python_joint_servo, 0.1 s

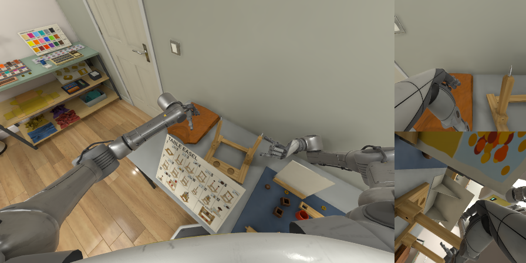R joints 32 60 -90 48 6 101 -48, 495 -398 189, 55 83 -12, -82 56 15, 73, tips 9 -10 133, 17 111 135, 7 47 82, -11 44 74. L joints 46 19 -52 83 41 -57 51, 692 -57 214, -19 -36 -91, -95 30 8, 104, tips 9 10 133, 25 -112 135, 6 -113 135, -11 -113 131. Torso joints 883. Base. Camera 131 -11 825, 62 -6 -79, -11 -99 0
right.servo_j([0.560, 1.051, -1.577, 0.831, 0.109, 1.765, -0.830])
right.gripper.move(0.073)
right.move_thumb(0.009, -0.010, 0.133)
right.move_index(0.017, 0.111, 0.135)
right.move_middle(0.007, 0.047, 0.082)
right.move_ring(-0.011, 0.044, 0.074)
left.servo_j([0.808, 0.328, -0.899, 1.446, 0.708, -0.994, 0.886])
left.gripper.move(0.104)
left.move_thumb(0.009, 0.010, 0.133)
left.move_index(0.025, -0.112, 0.135)
left.move_middle(0.006, -0.113, 0.135)
left.move_ring(-0.011, -0.113, 0.131)
torso.move(0.883)
base.move(0.000, 0.000, 0.000)

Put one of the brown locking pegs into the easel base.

right.servo_j([0.559, 1.050, -1.574, 0.829, 0.113, 1.768, -0.831])
right.gripper.move(0.072)
right.move_thumb(0.009, -0.007, 0.133)
right.move_index(0.016, 0.110, 0.135)
right.move_middle(0.007, 0.047, 0.081)
right.move_ring(-0.011, 0.043, 0.071)
